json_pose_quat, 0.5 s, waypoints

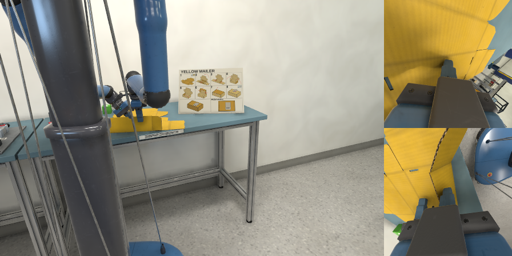R 409 -68 916, 18 0 -98, -98 -1 -18, 0. L 531 -4 866, 1 -58 -81, 0 -81 58, 0. Base. Camera -806 -338 1302, 94 0 -34, -1 -100 -4
{"right": {"position": [0.409, -0.068, 0.916], "rotation": [0.064, -0.709, 0.699, -0.065], "gripper": 0.000}, "left": {"position": [0.531, -0.004, 0.866], "rotation": [0.306, 0.952, 0.003, 0.006], "gripper": 0.000}, "base": [0.000, 0.000, 0.000]}

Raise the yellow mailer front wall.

{"right": {"position": [0.371, -0.055, 0.947], "rotation": [0.072, -0.709, 0.698, -0.071]}, "left": {"position": [0.527, -0.004, 0.856], "rotation": [0.301, 0.954, 0.002, 0.000]}}
